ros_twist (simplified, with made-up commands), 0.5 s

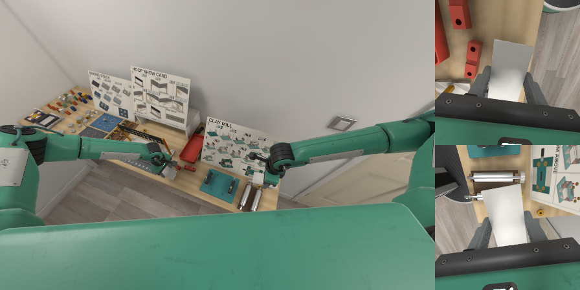R 365 -236 214, 0 0 -100, 94 -35 0, 55. L 508 268 65, 0 -1 -100, -86 52 -1, 55. Base. Camera 129 -4 840, 58 -4 -82, -6 -100 0

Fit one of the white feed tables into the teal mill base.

right_twist: {linear: {x: 0.046, y: -0.038, z: 0.000}, angular: {x: 0.00, y: 0.00, z: 0.00}}
right_gripper: {position: 0.045}
left_twist: {linear: {x: -0.035, y: -0.086, z: 0.176}, angular: {x: 0.00, y: -0.01, z: 0.02}}
left_gripper: {position: 0.045}
cmd_vel: {linear: {x: 0.000, y: 0.000}, angular: {z: 0.000}}
